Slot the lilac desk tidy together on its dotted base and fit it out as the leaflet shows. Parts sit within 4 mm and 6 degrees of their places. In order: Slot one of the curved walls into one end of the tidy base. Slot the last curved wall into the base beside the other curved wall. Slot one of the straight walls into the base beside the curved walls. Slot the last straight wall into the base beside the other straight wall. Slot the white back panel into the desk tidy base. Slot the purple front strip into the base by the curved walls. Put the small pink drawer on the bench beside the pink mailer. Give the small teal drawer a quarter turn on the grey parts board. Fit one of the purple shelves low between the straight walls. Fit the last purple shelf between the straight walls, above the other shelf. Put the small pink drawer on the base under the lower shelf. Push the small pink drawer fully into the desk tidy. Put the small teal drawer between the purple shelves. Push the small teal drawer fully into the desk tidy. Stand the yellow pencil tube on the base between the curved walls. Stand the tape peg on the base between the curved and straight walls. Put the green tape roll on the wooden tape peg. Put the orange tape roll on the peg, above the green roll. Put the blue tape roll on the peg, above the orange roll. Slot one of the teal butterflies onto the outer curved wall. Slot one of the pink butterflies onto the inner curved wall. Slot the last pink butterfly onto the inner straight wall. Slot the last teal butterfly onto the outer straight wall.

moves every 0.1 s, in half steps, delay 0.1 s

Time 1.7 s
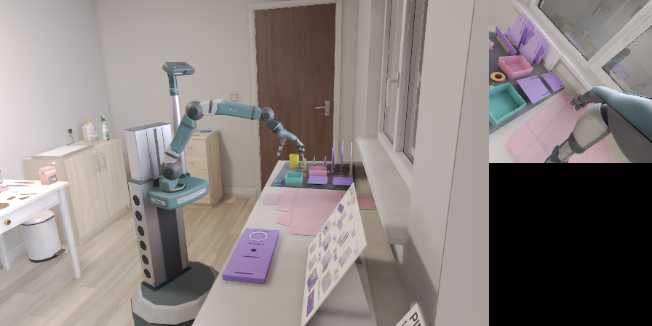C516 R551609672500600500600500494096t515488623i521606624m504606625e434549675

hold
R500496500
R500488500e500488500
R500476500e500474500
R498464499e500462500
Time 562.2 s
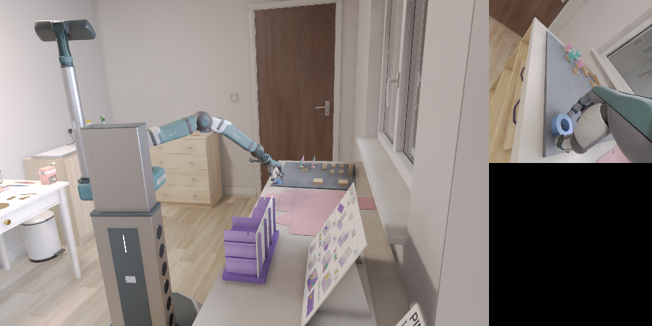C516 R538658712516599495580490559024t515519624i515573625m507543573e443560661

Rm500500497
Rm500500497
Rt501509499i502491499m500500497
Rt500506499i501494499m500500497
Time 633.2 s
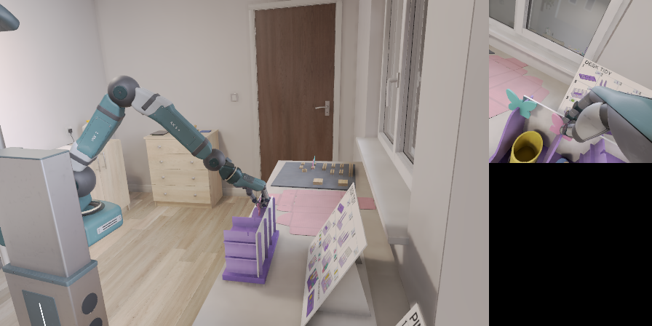C516 R507618535518594528596490472000t515538625i522552626m504553625e405512520

Rt500496500i500504500m500504500
Rt500492500i500512501m500508500
Rt500495500i500508500m500506500
hold
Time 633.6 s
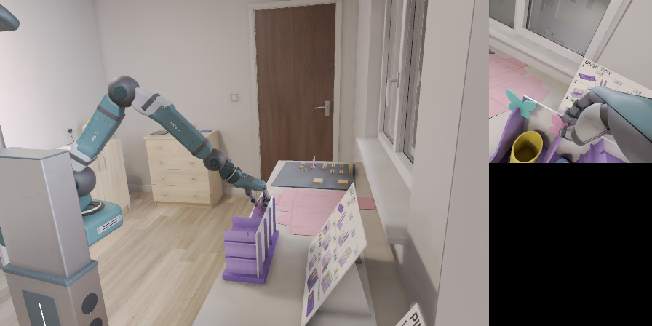C516 R507618535518594528596490472013t515532625i522561627m504560626e405512520

hold
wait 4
R500492500
R500474500
R500462500
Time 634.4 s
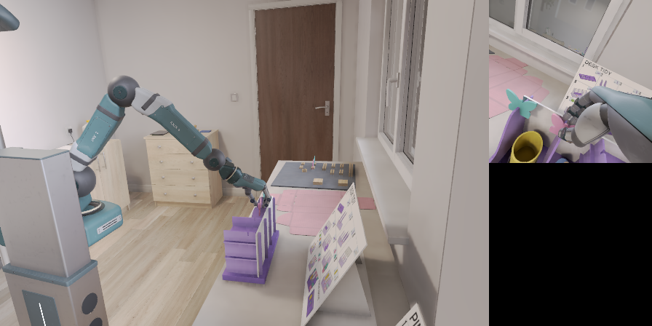C516 R507617535518594528596490472015t515532625i522562626m504562626e404512520

R500460500
R500470500
R500486500
hold
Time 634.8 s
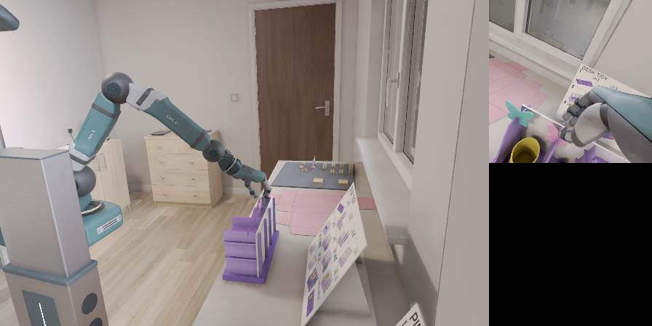C516 R507609535518594528596490472015t515532625i522562626m504562626e400509520

hold
hold
R514490500503502500500t500499500m500501500
R535480503504504501500
R560486506507508500500
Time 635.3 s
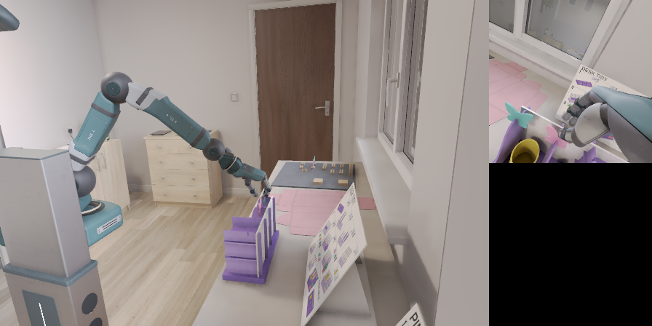C516 R507609535518594528596490472015t515531625i522562626m504562626e400510520

R579500507510510500500
R586520507511510498500
R577540506508510499500
R551564504507506497500
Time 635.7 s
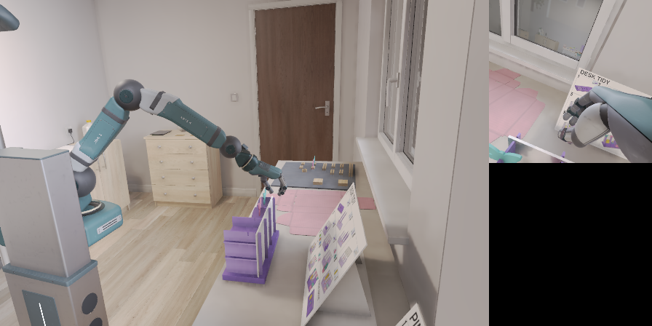C516 R522607536519593533594493466017t515531624i522562626m504563626e411517520

R526578501504504498500
R508570499
R501552498
R498528499
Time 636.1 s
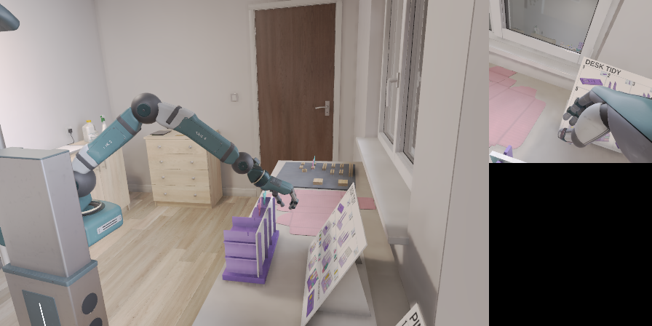C516 R532623537521591536592494462017t515531624i522562626m504563626e421527521

hold
hold
hold
B501500500
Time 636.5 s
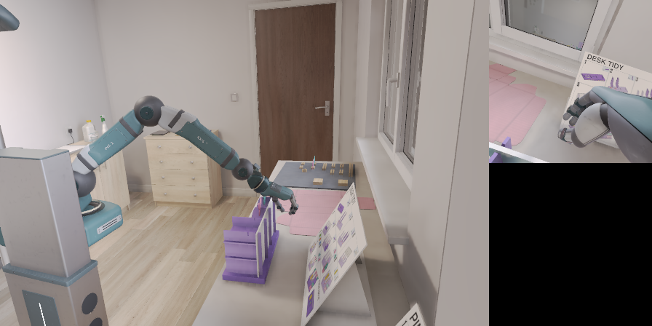C516 R532626537521591536592494462017t515531624i522562626m504563626e422529521

B504500500
B509500500
B515500501
B520500501
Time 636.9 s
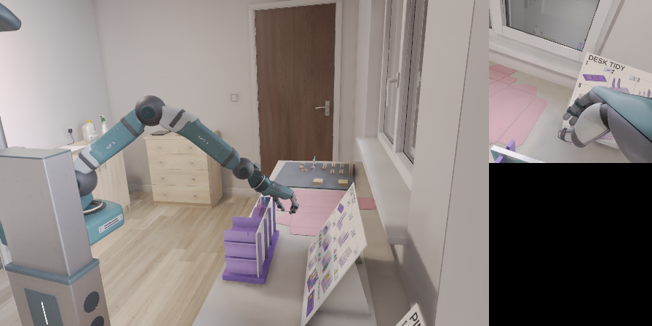C516 R532626539521591536592494462017t515531624i522562626m504563626e423529523

B525500501
B530500502
B534500502
B538500502
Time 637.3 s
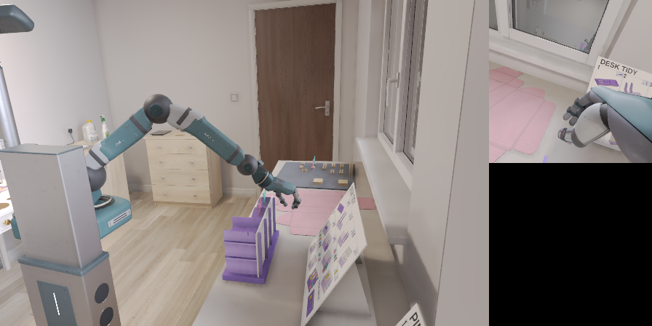C516 R536626551521591536592494462017t515531624i522562626m504563626e426529533

B543500503
B547500503
B551500503
B554500503
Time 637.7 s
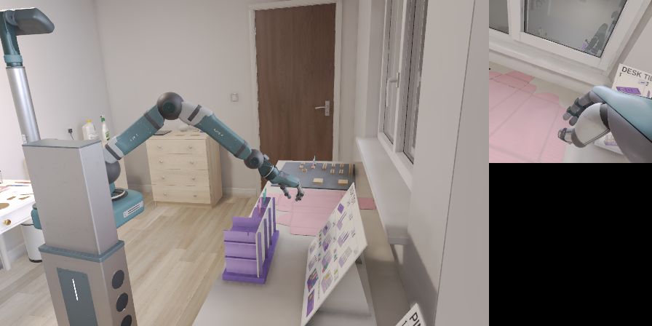C516 R543626571521591536593494463017t515531624i522562626m504563626e432529551

B558500503
B561500504
B563500504
B565500504
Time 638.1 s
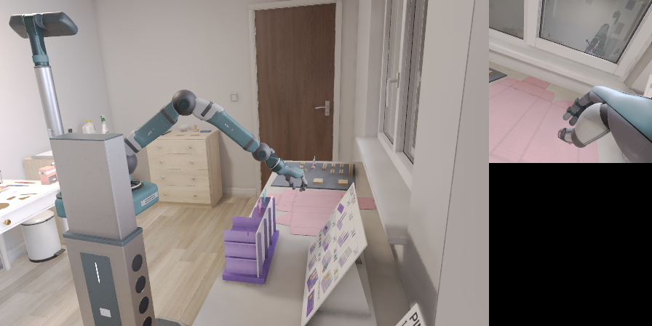C516 R551626597521591536593494463017t515531624i522562626m504563626e441529576

B568500504
B570500504
B572500504
B572501504
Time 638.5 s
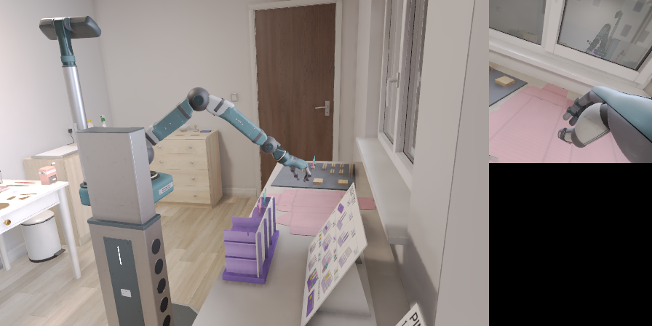C516 R560626628520591536593494464017t515531624i522562626m504563626e450529605

B573501504
B574500502
B574500502
B573500504
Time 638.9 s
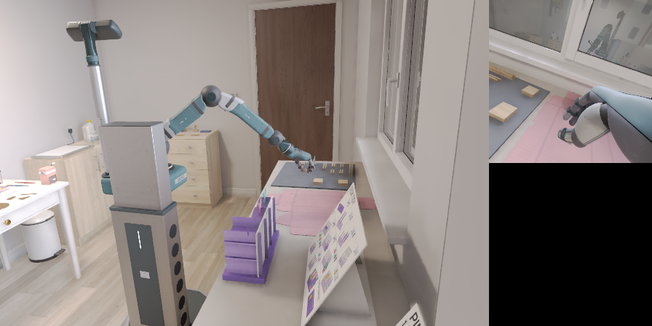C516 R569626661520591536594494465017t515531624i522562626m504563626e460529636

B573501504
B572501504
B571500503
B569500502
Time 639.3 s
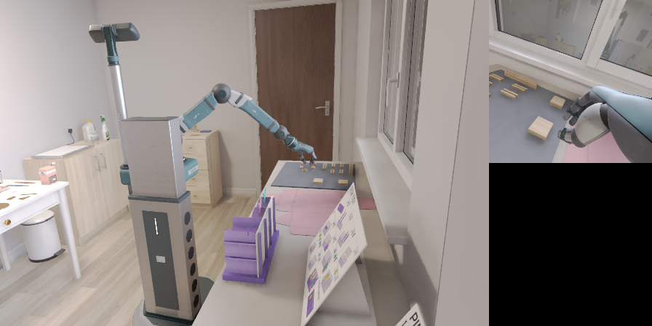C516 R577626690519591537594494467017t515531624i522562626m504563626e469529668

B567500504
B565500504
B561500503
B559500504
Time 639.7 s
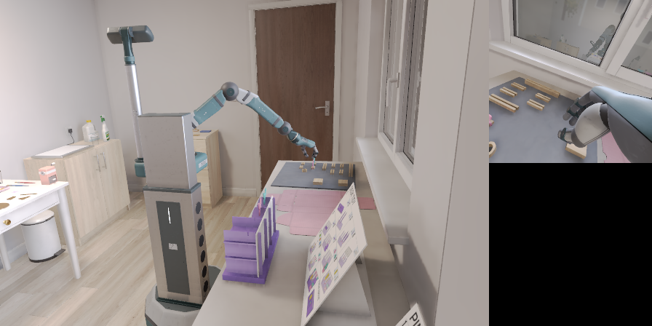C516 R586626724519591537594494468017t515531624i522562626m504563626e477529697

B556500504
B553500503
B549500502
B545500502
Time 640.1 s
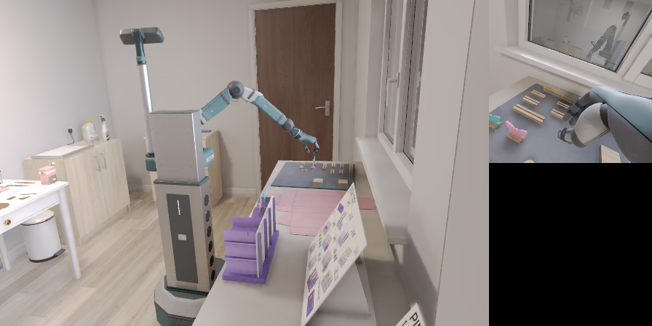C516 R593626749519591537595494468017t515531624i522562626m504563626e484529722

B541500503
B537500503
B532500502
B527500501
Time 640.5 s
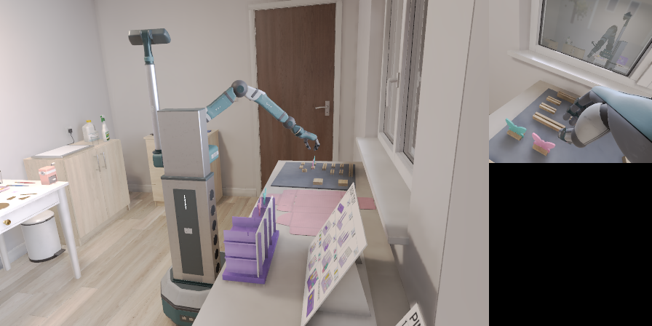C516 R597626767518591537595494469017t515531624i522562626m504563626e489529740

B522500501
B517500501
B513500500
B508500500
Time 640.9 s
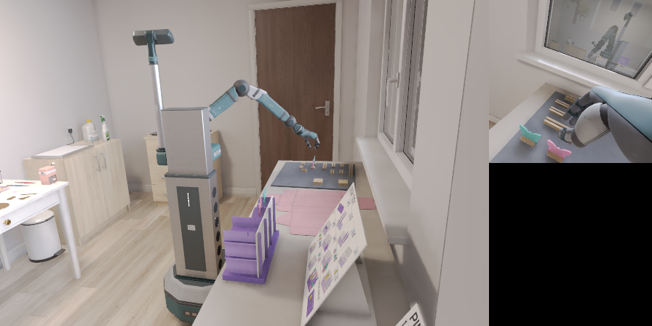C516 R599626776518591537595494470017t515531624i522562626m504563626e491529750

hold
hold
R500502497
R501522496497498500500
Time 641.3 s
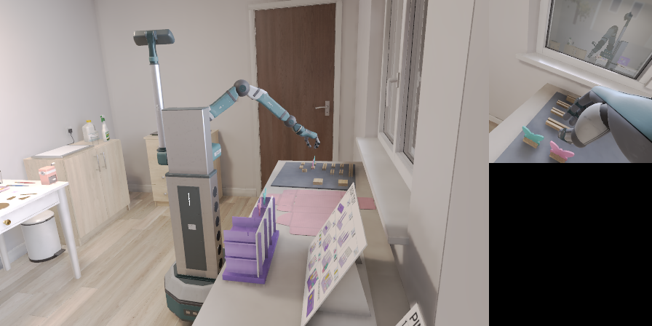C516 R599626777518591537595494470017t515531624i522562626m504563626e492529752

R501544491494496501500
R502564487493496503500
R503576485492494501500
R502572487493496500500
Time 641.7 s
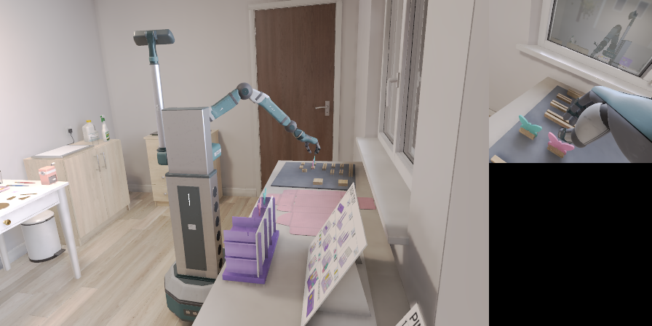C516 R600637775516593534596494472017t515531624i522562626m504563626e495533752

R501562491
R501550496
R498542499
R498526499
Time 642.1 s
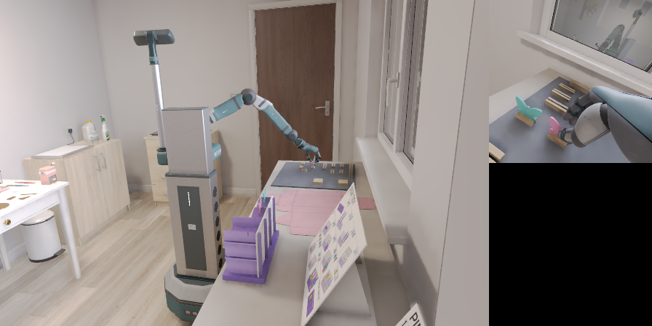C516 R600650773516593532596493474017t515531624i522562626m504563626e501542752

R499508502500498500500
hold
Rt500506500i499493500m500494500
R500500500500500500500
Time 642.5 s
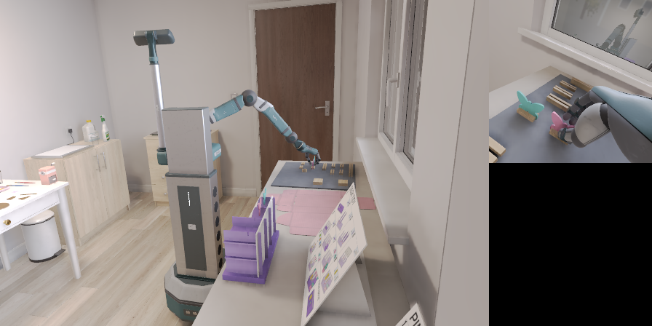C516 R600652773515594532596493474016t515531625i522562626m504563626e502544752

Rt500506500i500492499m500494500
Rt500505500i500493499m500494500
Rt500505500m500494500
Rt500501499i500499499m500499499
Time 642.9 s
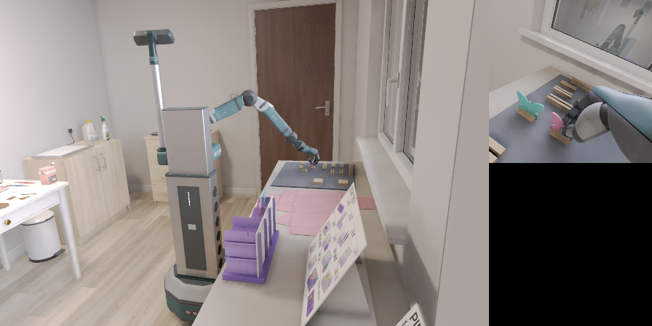C516 R600652773515594532596493474001t515537625i521553626m504554626e502544752

Rt501506497i500496498m500500498
R500500500t501510496i499494497m500499498
Rt501512496i499492497m500497499
Rt501510497
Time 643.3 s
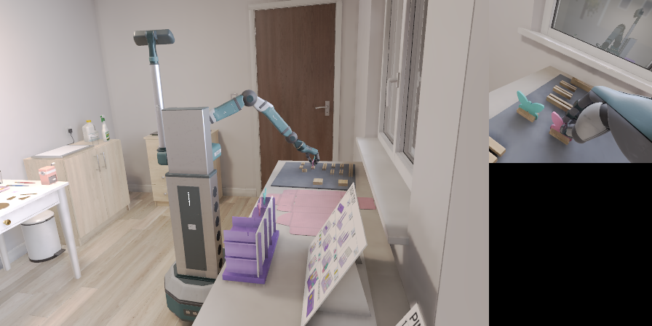C516 R600652773515594532596493474000t515539624i521553625m504553624e502544752

hold
hold
R501500498
hold
R500490500
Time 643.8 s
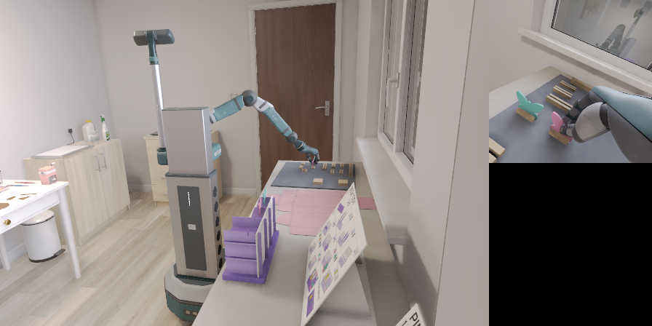C516 R600652773515594532596493474000t515539624i521553625m504553625e502544752

R499474502
R494458501
R488446499
R484434498
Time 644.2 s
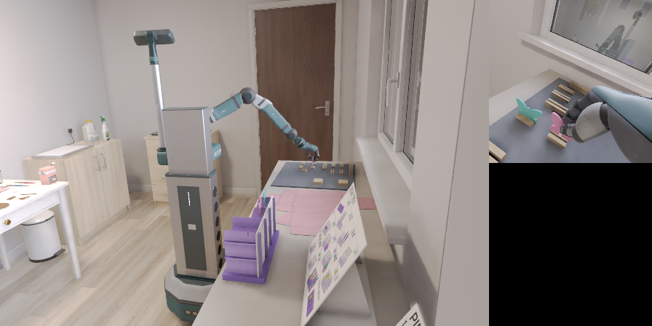C516 R599646773515594532596493474000t515539624i521552625m504553625e500540752

R478420499
R474412501
R474408501
R476410500
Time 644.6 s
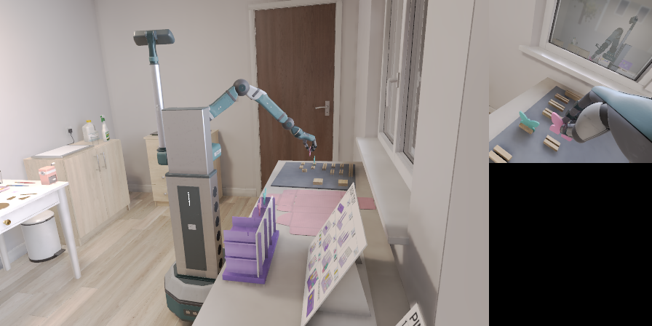C516 R595630773516593532596492474000t515539624i521552625m504553625e491528751

R474410499499498502500
R474412499
R476412500m501497498
R480422501
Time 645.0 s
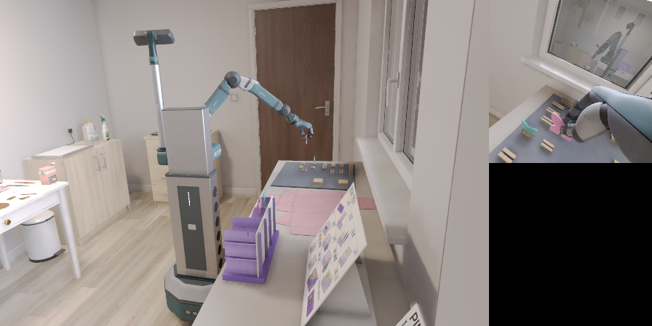C516 R589608773515594531597493475000t515539624i521552625m504553625e480516749

R483442500
R489464502
R496484502
hold
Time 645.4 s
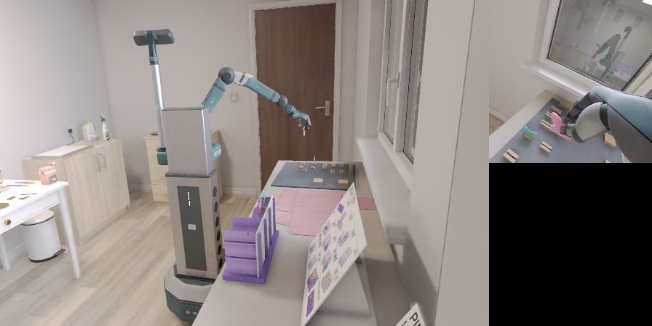C516 R585597773515594532597493475000t515539624i521552625m504553625e472511748

hold
hold
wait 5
B496500501
B491500501
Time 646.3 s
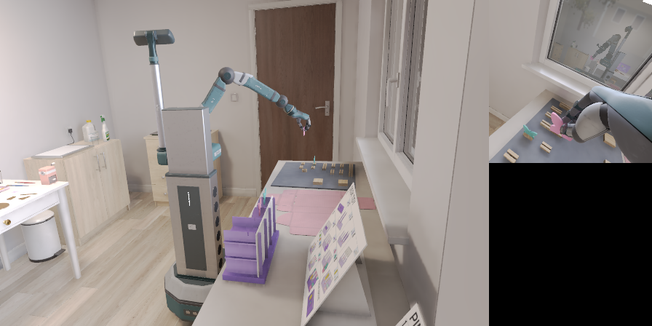C516 R586597773515594532597493475000t515539624i521552625m504553625e472510748

R500500497 B487500500
B483500500
B478500500
B473500500
